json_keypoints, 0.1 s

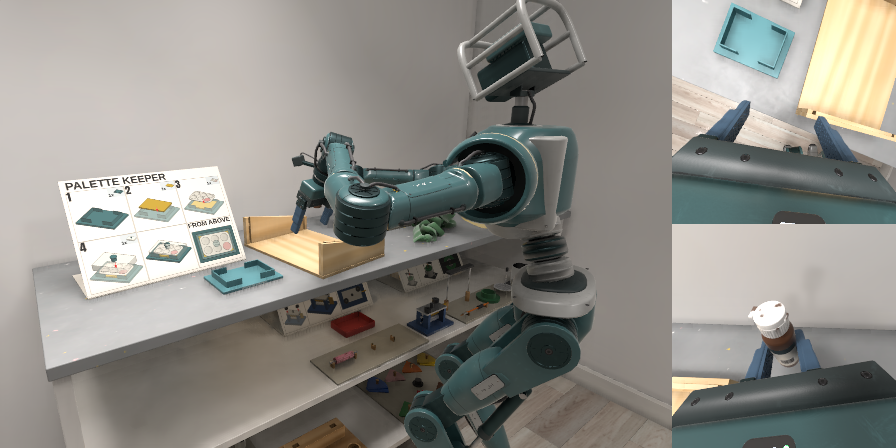R 750 -242 102, 85 -12 -51, -12 -99 2, 30. L 448 256 166, 41 -9 -91, -21 -98 0, 90. Base. Camera -103 1093 447, 48 -83 -27, -87 -50 0
{"right": {"points": [647.4, -228.3, 162.5, 753.1, -217.3, 101.2, 746.8, -267.2, 102.1]}, "left": {"points": [398.8, 267.5, 274.9, 436.6, 202.5, 166.3, 460.3, 310.4, 166.2]}, "base": [0.0, 0.0, 0.000]}

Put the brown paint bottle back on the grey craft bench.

{"right": {"points": [666.9, -251.2, 130.1, 773.2, -247.9, 70.1, 765.8, -291.7, 71.0]}, "left": {"points": [399.1, 267.2, 274.8, 436.7, 202.5, 166.0, 460.3, 310.3, 166.0]}, "base": [-0.1, -0.2, 0.000]}
